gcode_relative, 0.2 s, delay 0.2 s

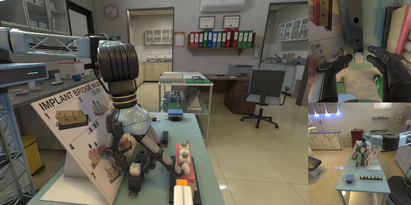R 773 -119 926, 10 0 -99, 99 2 10, 39, tips 0 -33 176, 30 31 178, 0 30 178, -30 123 159. Camera 917 -481 1224, -23 93 -29, 97 23 -1

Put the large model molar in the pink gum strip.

G91 G1 X0.5 Y-0.1 Z-0.6 A0.0 B0.0 C0.0 S23.7
M100 (thumb) 0.0 3.3 0.0
M100 (index) 0.0 -1.1 0.0
M100 (middle) 0.0 -3.8 0.0
